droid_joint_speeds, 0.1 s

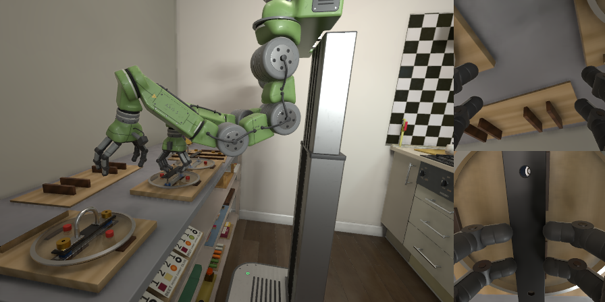R joints -41 -1 69 36 44 -127 -94, 451 114 62, 5 1 -100, -100 0 -5, 24, tips 18 -21 130, 18 19 131, -18 20 130, -18 -20 131. L joints 26 -11 66 71 74 -145 -73, 518 337 151, 32 -13 -94, 39 92 0, 96, tips 18 56 146, 18 -56 146, -18 -55 147, -18 56 147. Torso joints 703. Base. Camera 71 898 344, 20 -96 -22, -98 -21 3

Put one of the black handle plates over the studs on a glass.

[-0.01, -0.04, -0.02, 0.03, -0.03, 0.04, -0.01, 0.92, 0.000, 0.000, 0.000, 0.000, 0.000, 0.000, 0.000, 0.000, 0.000, 0.000, 0.000, 0.000, 0.00, 0.00, 0.00, 0.00, 0.00, 0.00, 0.00, 0.24, 0.000, 0.000, 0.000, 0.000, 0.000, 0.000, 0.000, 0.000, 0.000, 0.000, 0.000, 0.000, 0.000, 0.000, 0.000, 0.00]
